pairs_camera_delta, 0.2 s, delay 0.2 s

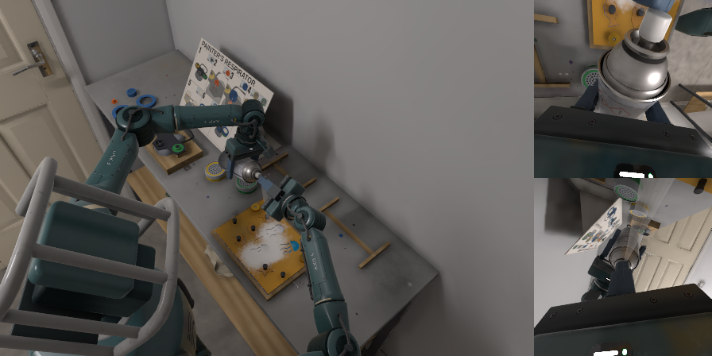R -10 10 1107, -54 -44 71, -63 78 1, 0. L -79 -20 1194, -20 72 66, -82 25 -52, 66. Base. Camera 1049, 0 -64 -77

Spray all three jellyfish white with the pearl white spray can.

R: position x=+2 y=-5 z=+8 rotation rx=-0.3 ry=+0.0 rz=-0.4 | L: position x=+13 y=-3 z=-4 rotation rx=-0.2 ry=+0.7 rz=+0.1 grip=-10 | base forward=+0 left=+0 turn_left=+0.0
